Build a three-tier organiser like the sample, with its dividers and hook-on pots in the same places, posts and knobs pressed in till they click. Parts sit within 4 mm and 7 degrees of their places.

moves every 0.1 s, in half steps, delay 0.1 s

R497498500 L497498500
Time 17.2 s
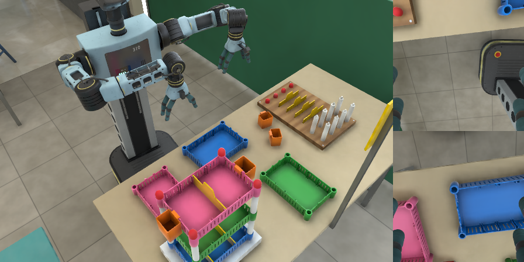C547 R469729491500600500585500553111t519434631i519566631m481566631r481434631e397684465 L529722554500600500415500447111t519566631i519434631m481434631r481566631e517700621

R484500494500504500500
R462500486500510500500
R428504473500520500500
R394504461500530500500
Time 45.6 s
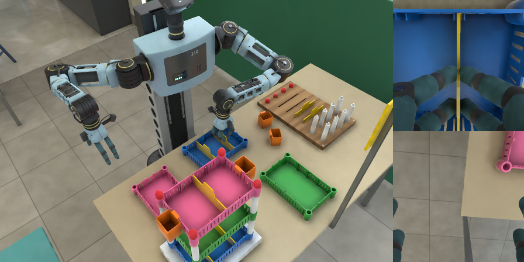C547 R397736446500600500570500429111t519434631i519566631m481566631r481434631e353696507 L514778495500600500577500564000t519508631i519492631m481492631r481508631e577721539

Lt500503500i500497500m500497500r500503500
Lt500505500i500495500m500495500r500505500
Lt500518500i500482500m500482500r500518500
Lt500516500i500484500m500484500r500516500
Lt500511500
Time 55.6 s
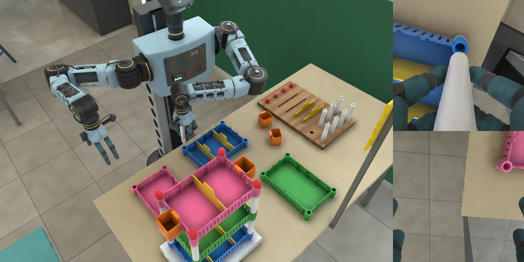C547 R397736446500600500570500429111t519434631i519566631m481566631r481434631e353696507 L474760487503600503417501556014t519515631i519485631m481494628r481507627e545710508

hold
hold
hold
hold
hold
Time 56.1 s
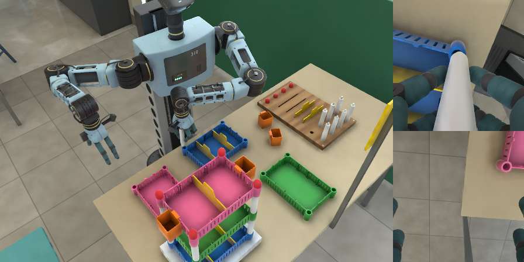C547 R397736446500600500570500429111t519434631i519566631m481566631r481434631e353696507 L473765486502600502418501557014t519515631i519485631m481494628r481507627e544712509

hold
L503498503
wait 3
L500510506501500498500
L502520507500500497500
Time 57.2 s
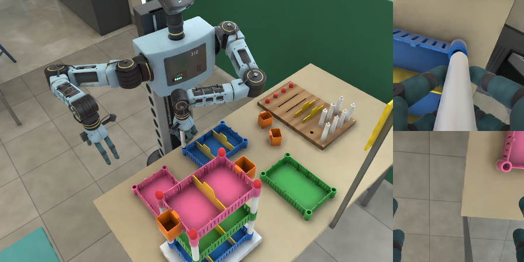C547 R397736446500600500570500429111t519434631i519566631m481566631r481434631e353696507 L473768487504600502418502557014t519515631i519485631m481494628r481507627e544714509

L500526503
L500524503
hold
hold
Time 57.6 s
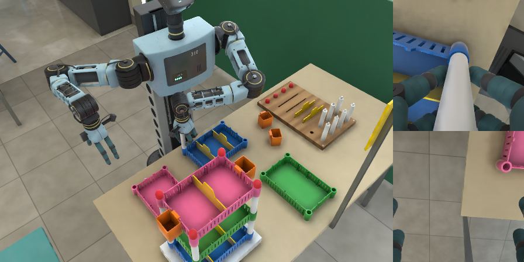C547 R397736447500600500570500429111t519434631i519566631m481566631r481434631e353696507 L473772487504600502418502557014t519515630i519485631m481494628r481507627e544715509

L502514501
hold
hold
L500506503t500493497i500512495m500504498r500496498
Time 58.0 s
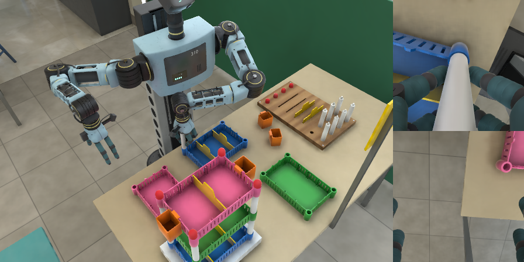C547 R397736447500600500570500429111t519434631i519566631m481566631r481434631e353696507 L473773487503600501418502557013t518515630i519485631m481494628r481507627e544715510

L500502503t500498499i500504498m500501499r500499499
L500498503t500501500i500499500m500499500r500501500
L500496503t500503500i500497500m500497500r500503500
L500492503t500505500i500495500m500495500r500505500
L500486503t500511500i500490500m500486502r500513502
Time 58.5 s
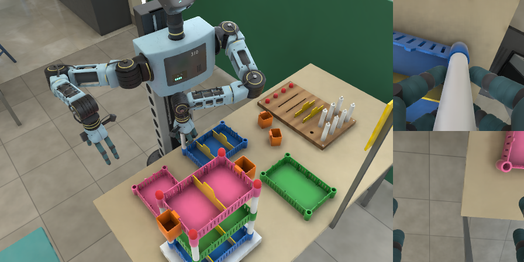C547 R397736446500600500570500429111t519434631i519566631m481566631r481434631e353696507 L473772487504600502418502557018t518517630i519482631m481493628r481508627e544715510

L500468503t500508501i500492500m500485503r500514503
L502442501m500487503r500512503
L502406501e499454489
L502376501i500500501m500496501r500504501e502424486
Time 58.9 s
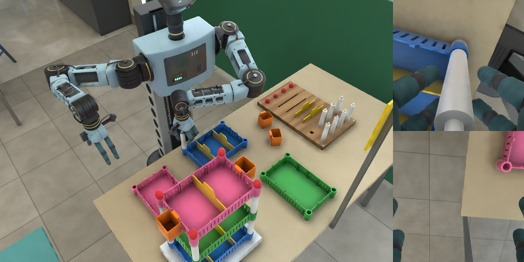C547 R397736446500600500570500429111t519434631i519566631m481566631r481434631e353696507 L473768487504600502418502557035t518526631i519474631m481479630r481521630e544714509

L506356502500498500500e503396487
L517348504500494500500m500498500r500502500e513376498
L542354506501486498500e532374514
L570368507501476498500i500500499e553382534
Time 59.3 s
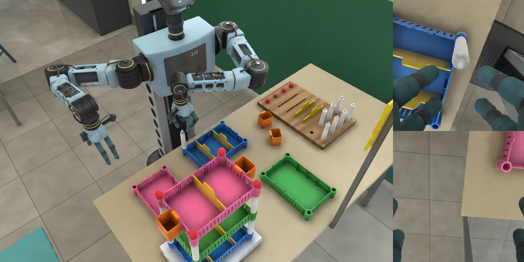C547 R397736446500600500570500429111t519434631i519566631m481566631r481434631e353696507 L474745487504600501417502556036t518526631i519474632m481475631r481525631e545698507

L603398508502464501500e581410556
L630430510502456501500e600446571
L647468512502448501500
L654494512501446498500
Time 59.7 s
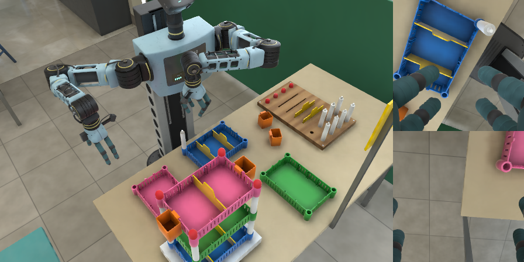C547 R397736446500600500570500429111t519434631i519566631m481566631r481434631e353696507 L489726488503600502408502540036t518526631i519474631m481474631r481526631e558681515

L657512512501444498500
L657518512501444498500
L659520514501444498500
L660520512500444500500
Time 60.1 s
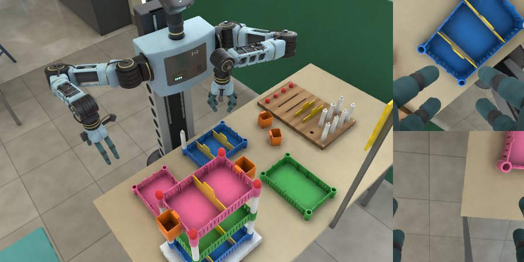C547 R397736446500600500570500429111t519434631i519566631m481566631r481434631e353696507 L516726489501600503400501508036t518526631i519474631m481474631r481526631e576684532

L660520512500444500500
L660520512500444500500
L660520512500444497500e529514593
L659520514500444497500e521510586
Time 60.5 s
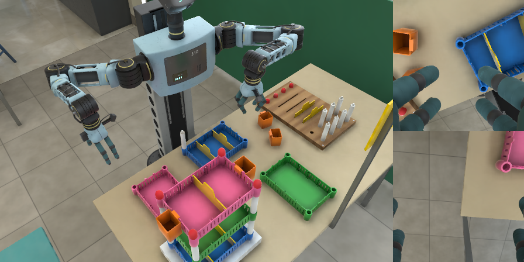C547 R397736447500600500570500429111t519434631i519566631m481566631r481434631e353696507 L543729491499600503403500475036t518526631i519474631m481474631r481526631e586689551

L659520514500444497500
L659520514501444498500
L660520512500444497500
L660520512500444497500
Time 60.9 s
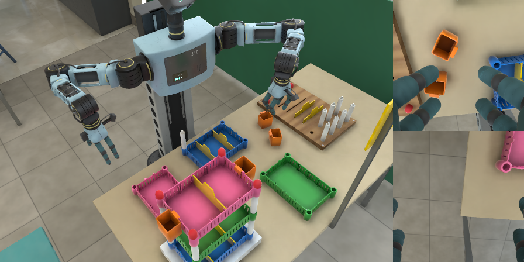C547 R397736447500600500570500429111t519434631i519566631m481566631r481434631e353696507 L570732492498600503416500445036t518526631i519474631m481474631r481526631e590691564

L659520514500444497500
L659522514500444497500
L656526514500446497500e500504494
L649534513500448497500e497502485
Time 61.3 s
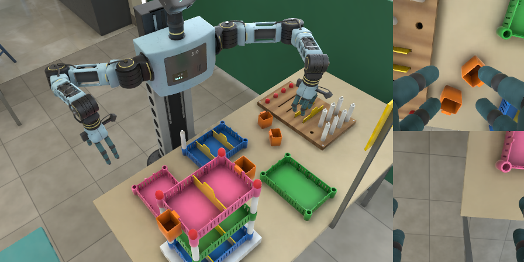C547 R397736447500600500570500429111t519434631i519566631m481566631r481434631e353696507 L597736494497600502439500421036t518526631i519474631m481474631r481526631e590693568

L619554511500458497500
L582570509498470496500
L543572505
L519560505
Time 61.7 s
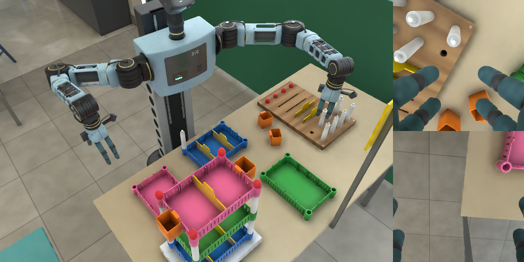C547 R398736447500600500570500429111t519434631i519566631m481566631r481434631e353696507 L619744495496600502462500408036t518526631i519474631m481474631r481526631e590694564

L505536504
L502518504
hold
hold
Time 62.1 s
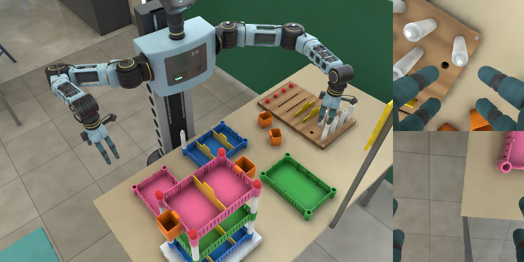C547 R398736447500600500570500429111t519434631i519566631m481566631r481434631e353696507 L621751496497600501464500407036t518526631i519474631m481474631r481526631e590697564

L499498502
hold
L499498502
hold
L497498500
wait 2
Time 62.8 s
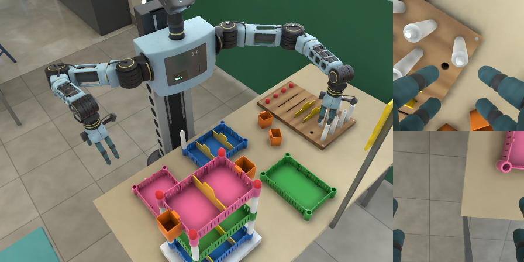C547 R397736447500600500570500429111t519434631i519566631m481566631r481434631e353696507 L621752495498600501464500407036t518526631i519474631m481474631r481526631e590697564

hold
L499522502
L500548503
L500576503
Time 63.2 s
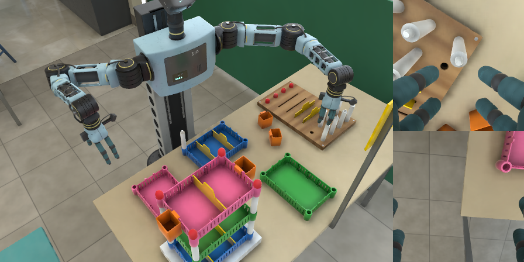C547 R397736447500600500570500429111t519434631i519566631m481566631r481434631e353696507 L621753495498600501464500407036t518526631i519474631m481474631r481526631e590697564

L500590503
L499596502
L499590502
L499572502
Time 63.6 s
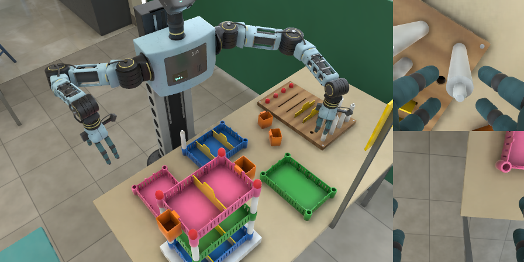C547 R398736447500600500570500429111t519434631i519566631m481566631r481434631e353696507 L621769495498600501464500407036t518526631i519474631m481474631r481526631e589702563

L499552502
L499528502
hold
hold
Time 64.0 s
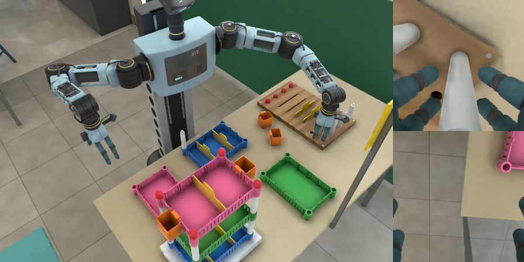C547 R398736447500600500570500429111t519434631i519566631m481566631r481434631e353696507 L621778495498600501464500407036t518526631i519474631m481474631r481526631e589706562

hold
Lt500494500i500505500m500506500r500495500
Lt500488500i500511500m500512500r500489500
Lt500488500i500511500m500512500r500489500
Lt500494500i500506500m500505500r500495500
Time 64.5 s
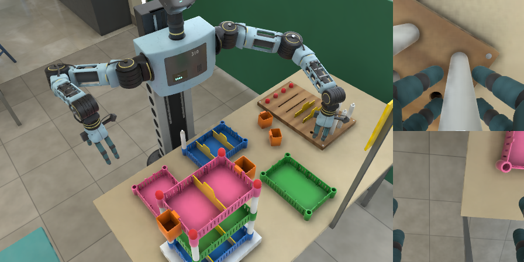C547 R397736447500600500570500429111t519434631i519566631m481566631r481434631e353696507 L621778495498600501464500407021t518518631i519480631m481481631r481520631e589706562

Lt500499500i500501500m500504500r500495500
Lt500496499i500504499m500504499r500497499
Lt500492497i500511496m500510496r500491497
Lt500489495i500517493m500514493r500487494
Lm500512494
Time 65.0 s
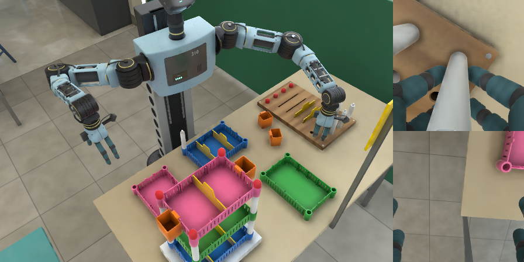C547 R397736447500600500570500429111t519434631i519566631m481566631r481434631e353696507 L621778495498600501464500407015t518514631i519483631m481489630r481513630e589706562

Lt500489496i500517494m500508497r500492497
Li500517493
Lr500493497
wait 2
L500476503
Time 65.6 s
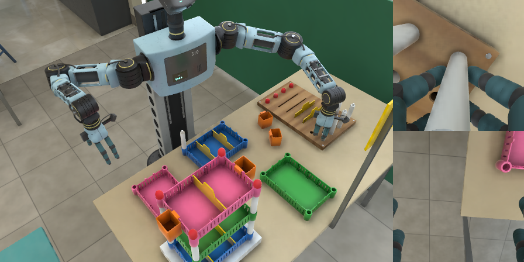C547 R397736447500600500570500429111t519434631i519566631m481566631r481434631e353696507 L621778495498600501464500407013t518513631i519483631m481495628r481507628e589706562

L496448502
L478414495500506500500
L451398487500514500500
L413414476500526500500
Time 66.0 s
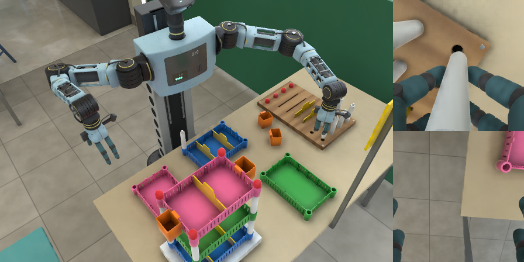C547 R398736447500600500570500429111t519434631i519566631m481566631r481434631e353696507 L619768495498600501462500407013t518513631i519483631m481495628r481507628e589704564

L381444468500534500500e502478504
L360472461502540501500
L352484459502544501500
L347488458500544503500
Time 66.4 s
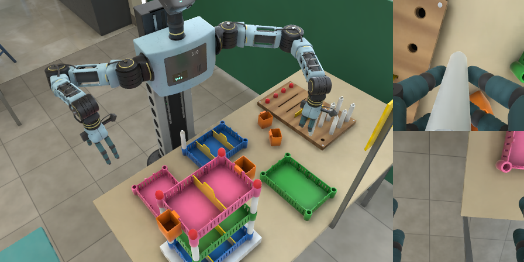C547 R397736447500600500570500429111t519434631i519566631m481566631r481434631e353696507 L599759489499600501445500417013t518513631i519483631m481495628r481507628e590700565

L347490458500546503500
L346490459500544503500e488498437
L347490458502544501500e483496428
L347490458500544503500e478496424
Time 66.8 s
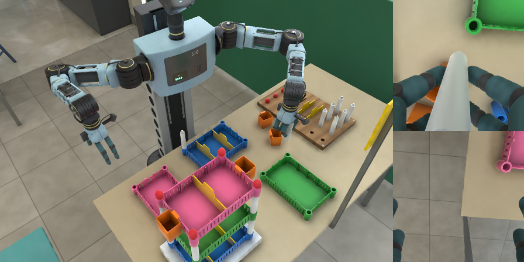C547 R397736447500600500570500429111t519434631i519566631m481566631r481434631e353696507 L573757482499600502425501434013t518513631i519483631m481495628r481507628e589700557

L349490459499546502500e469502413
L349490459499546502500e461502410
L349488459499544502500e452496405
L350488460500544503500
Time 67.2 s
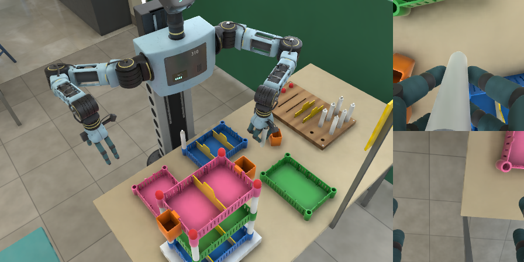C547 R397736446500600500570500429111t519434631i519566631m481566631r481434631e353696507 L547755474500600502410501457013t518513631i519483631m481495628r481507628e584700543

L350488460500544503500
L350488460499544502500
L352490459499544502500
L353494460499542502500
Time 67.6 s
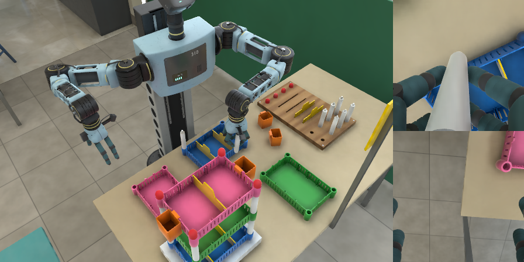C547 R397736446500600500570500429111t519434631i519566631m481566631r481434631e353696507 L521753466500600503402500482013t518513631i519483631m481495628r481507628e572699526

L359502462499540502500e397496424
L387528470499532502500
L422554481499524502500
L459564489
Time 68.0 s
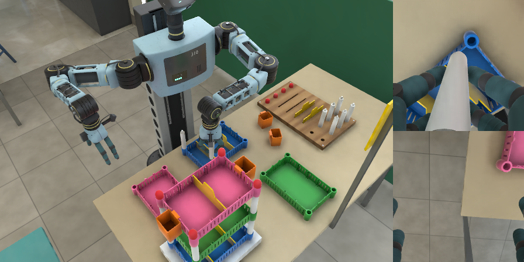C547 R397736446500600500570500429111t519434631i519566631m481566631r481434631e353696507 L498755460501600504400500505013t518513631i519483631m481495628r481507628e555699512

L484556497
L497534500
L500516503497500500500
hold
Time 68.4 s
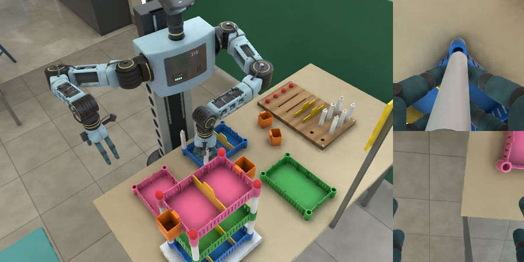C547 R397736446500600500570500429111t519434631i519566631m481566631r481434631e353696507 L495764459500600503400500509013t518513631i519483631m481495628r481507628e550704510

hold
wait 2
L503498503
hold
L503500503
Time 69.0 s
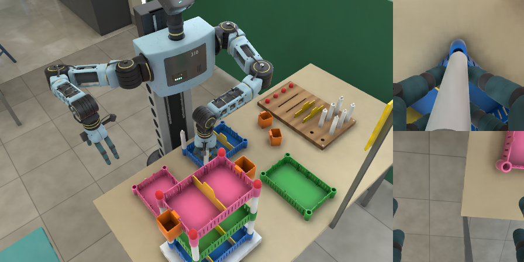C547 R397736446500600500570500429111t519434631i519566631m481566631r481434631e353696507 L495764459500600502400500509013t518513631i519483631m481495628r481507628e551704510

L503500503
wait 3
L498508506498500496500
L494516508498500493500
L494524508498500493500
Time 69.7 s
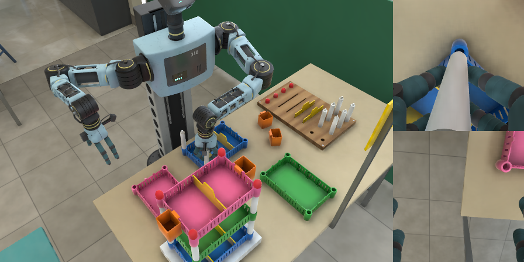C547 R397736446500600500570500429111t519434631i519566631m481566631r481434631e353696507 L495765459500600502400500508013t518513631i519483631m481495628r481507628e551704510

L495528506500500494500
L499530504
L499530504
L500528503
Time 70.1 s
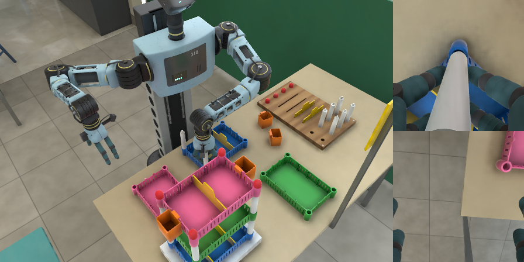C547 R397736446500600500570500429111t519434631i519566631m481566631r481434631e353696507 L494770460504600502400504509013t518513631i519483631m481495628r481507628e549706509

L500524503
L500516503
L502514504500500500500
Lt500491497i500518493
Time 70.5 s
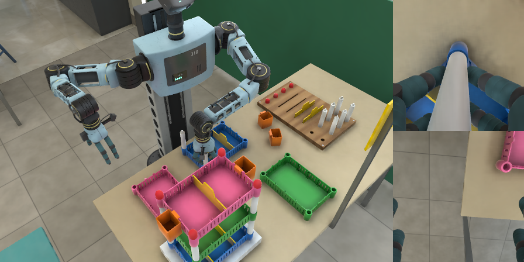C547 R397736447500600500570500429111t519434631i519566631m481566631r481434631e353696507 L494773460505600501400505509013t518513630i519483630m481495628r481507628e548708509

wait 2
L502506504t500496498i500509497m500503498r500497498
L500502503t500499500i500499500m500501500r500501500
L500498503t500502500i500498500m500498500r500502500
L502496501t500504500i500496500m500496500r500504500
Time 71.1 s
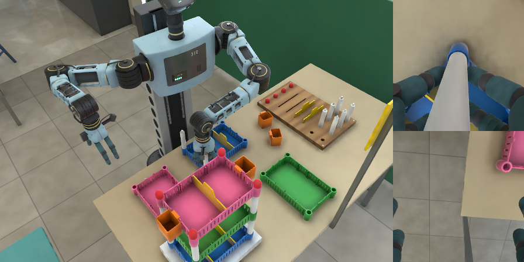C547 R397736447500600500570500429111t519434631i519566631m481566631r481434631e353696507 L494773460505600500400505509014t519513630i519483630m481495628r481507628e549708510

L503492503t500510500i500491500m500487501r500510501
L502486504t500510500i500491500m500486502r500512502
L500468503t500506500i500497500m500488502r500511502
L500444503i500501501m500492502r500507502e503468497
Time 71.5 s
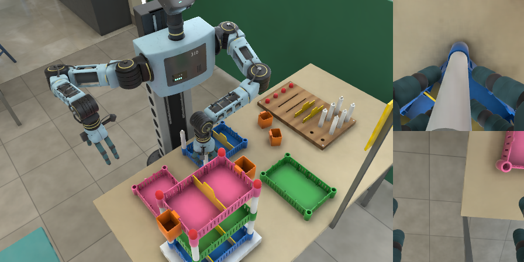C547 R397736446500600500570500429111t519434631i519566631m481566631r481434631e353696507 L494772460505600501400505509031t519522630i519475631m481485629r481516629e549707510

L500408503r500504501e505450497
Re500498500 L500380503t500500501m500497501
L503360505i500501500
L508354512500498500500r500501500
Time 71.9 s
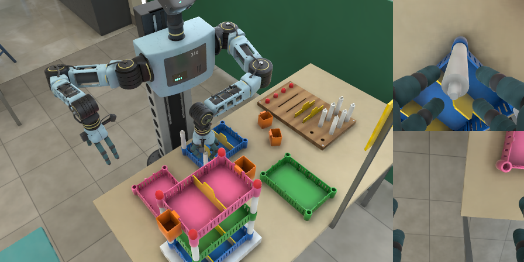C547 R397736447500600500570500429111t519434631i519566631m481566631r481434631e353697507 L494759460505600501400504509032t519524631i519475631m481477631r481523631e550700509

L526374535500490500500
L546406557502484501500
L563474577502478501500
L574538586502474501500
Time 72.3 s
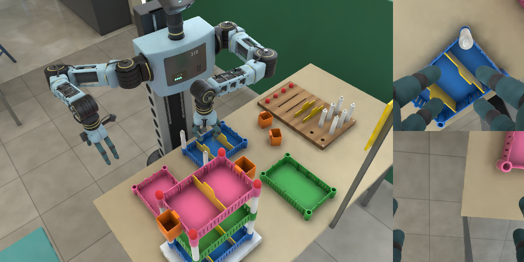C547 R397736446500600500570500429111t519434631i519566631m481566631r481434631e353696507 L498736464504600501400504504032t519524631i519476631m481476631r481524631e555690512

L573584588502474501500
L568600584503476503500
L556596573503480503500
L546588560502484501500
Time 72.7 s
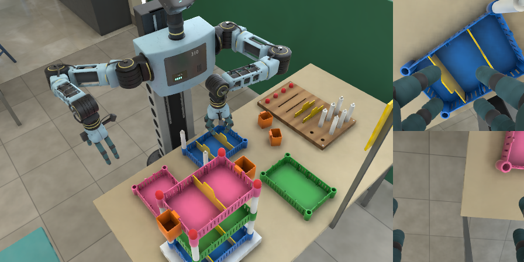C547 R397736447500600500570500429111t519434631i519566631m481566631r481434631e353696507 L509744477503600501400503491032t519524631i519476631m481476631r481524631e570697523

L530570539503488500500
L516554521
L505532510
L502516504500500500500
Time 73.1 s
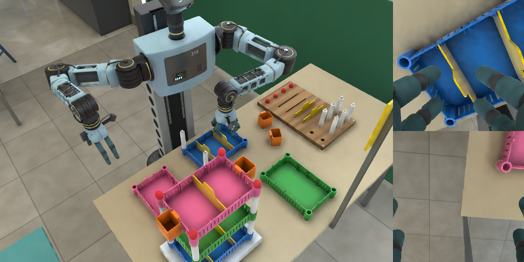C547 R397736447500600500570500429111t519434631i519566631m481566631r481434631e353696507 L516759486502600503402502481032t519524631i519476631m481476631r481524631e576703531

hold
hold
hold
L500498503 B500500499
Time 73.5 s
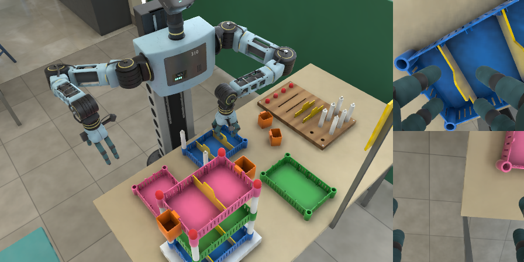C547 R397736447500600500570500429111t519434631i519566631m481566631r481434631e353696507 L516762486502600503402502481032t519524631i519476631m481476631r481524631e576704531

B498505493
B495514481
B491524466
B488533453
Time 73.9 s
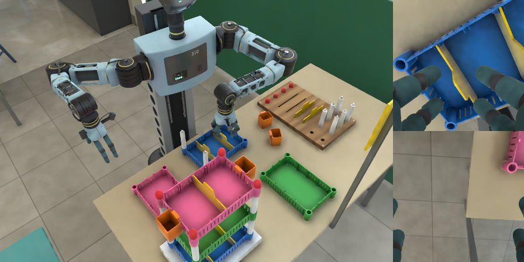C547 R395737451500600500567500426111t519434631i519566631m481566631r481434631e353696511 L516761487502600503401503485032t519524631i519476631m481476631r481524631e577704530

B485541442
B483547433
B482551427
B482554424
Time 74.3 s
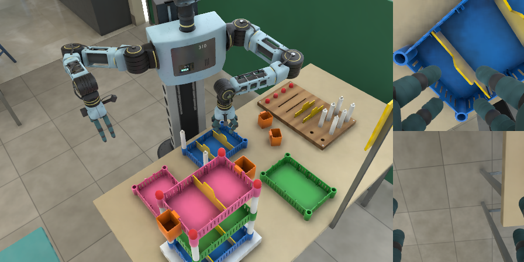C547 R391736480500600500553500415111t519434631i519566631m481566631r481434631e358696543 L515761494502600502400502503032t519524631i519476631m481476631r481524631e583704526

B482554424
B483552427
B484548432
B485542440
